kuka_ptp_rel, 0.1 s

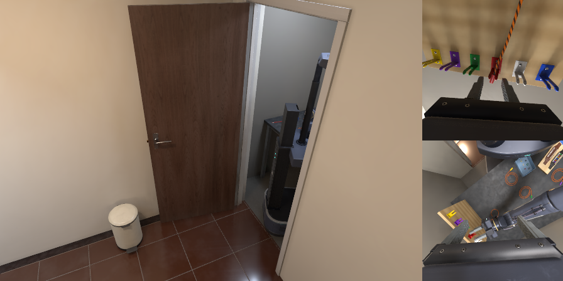R joints -59 16 -46 72 -8 101 12, 412 -173 1312, 0 0 -100, 0 100 0, 110. L joints -33 73 -6 70 -51 -55 26, 587 -292 1117, 34 -93 12, 94 34 0, 40. Torso joints 591. Base. Camera -590 -1883 2210, -8 83 -56, 99 10 1

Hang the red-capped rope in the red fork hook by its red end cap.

L: PTP_REL {A1 0.74, A2 -1.66, A3 -0.16, A4 3.01, A5 -0.26, A6 -1.40, A7 -0.86}
